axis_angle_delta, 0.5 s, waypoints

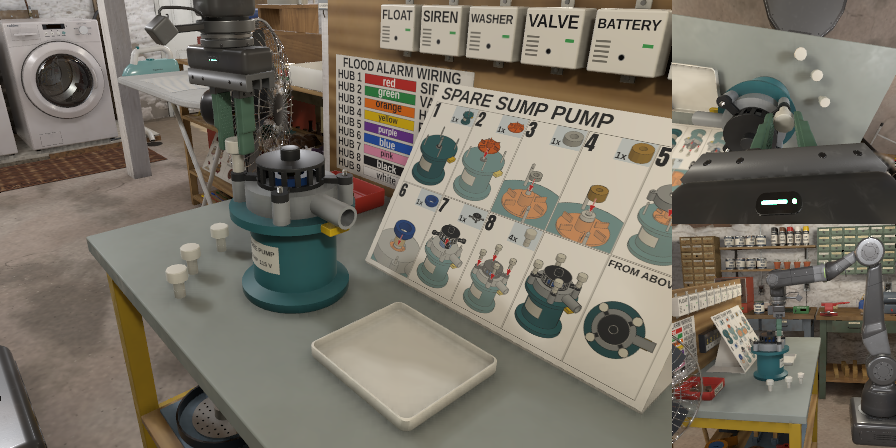R 473 -79 214, 0 0 -100, -22 98 0, 28. Base. Camera 156 -691 396, 57 72 -41, 78 -62 -1

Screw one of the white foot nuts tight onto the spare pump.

position: -0.1 0.0 -0.1; rotation: 0.00 0.04 -1.00 1.4; gripper: 4.3
base: 0.0 0.0 0.0
